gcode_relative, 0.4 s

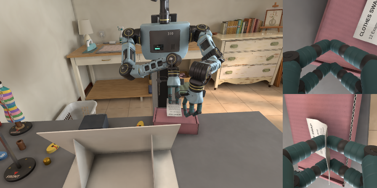R 488 35 873, 42 -2 -91, -91 3 -42, 0, tips 19 -9 126, 19 2 124, -19 5 125, -19 -6 125. L 588 105 868, -6 -9 -99, -95 -29 9, 0, tips 19 6 130, 19 -6 130, -19 -5 131, -19 6 131. Base. Camera 1250 -34 1332, -88 -11 -47, -9 99 -6

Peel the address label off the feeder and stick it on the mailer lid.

T1 G91 G1 X-4.7 Y0.7 Z1.1 A-0.5 B-15.0 C-0.1 S0.0
T1 M100 (thumb) 0.0 -1.5 1.9
T1 M100 (index) 0.0 3.4 2.9
T1 M100 (middle) 0.0 3.2 2.9
T1 M100 (ring) 0.0 -2.9 2.7
T2 G91 G1 X5.0 Y-4.0 Z7.6 A-4.3 B9.0 C29.8 S0.5
T2 M100 (thumb) 0.0 8.5 4.2
T2 M100 (index) 0.0 -12.8 7.2
T2 M100 (middle) 0.0 -12.7 7.7
T2 M100 (ring) 0.0 13.2 7.3
